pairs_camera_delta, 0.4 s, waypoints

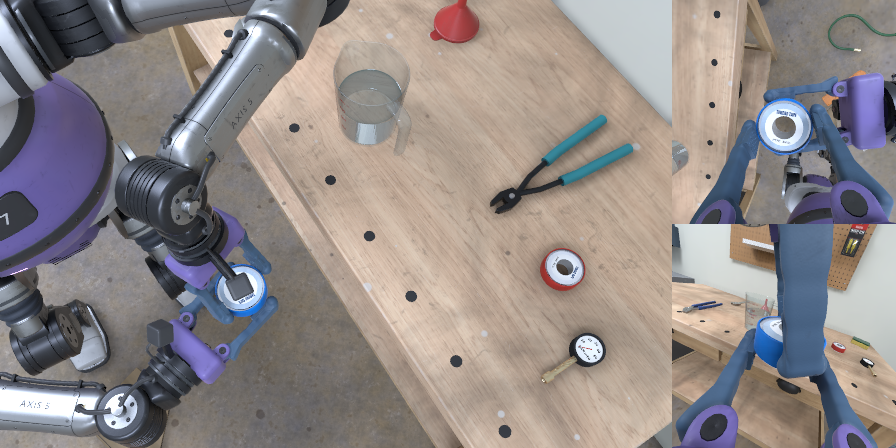R -117 89 854, 64 -71 29, 77 59 -24, 57. L -122 81 822, 26 53 81, -57 76 -31, 63. Camera 984, 0 -38 -93

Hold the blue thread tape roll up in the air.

R: position x=+0 y=+1 z=+1 rotation rx=+0.1 ry=+0.0 rz=+0.1 grip=-11 | L: position x=+0 y=-10 z=-24 rotation rx=-0.1 ry=+0.0 rz=+0.0 grip=-13
